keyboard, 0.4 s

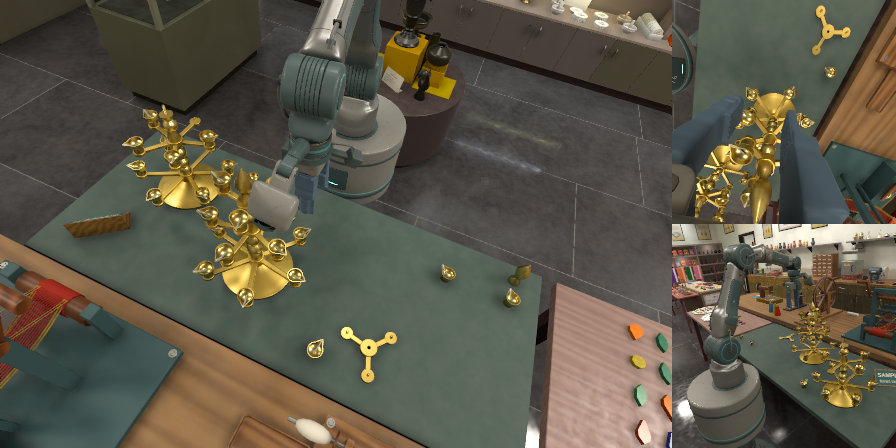R -6 538 433, -1 100 -2, -35 -2 -94, 50. Base. Camera 878, 7 81 59, 100 -9 0

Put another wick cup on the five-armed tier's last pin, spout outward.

> d21 f66 s76 q25
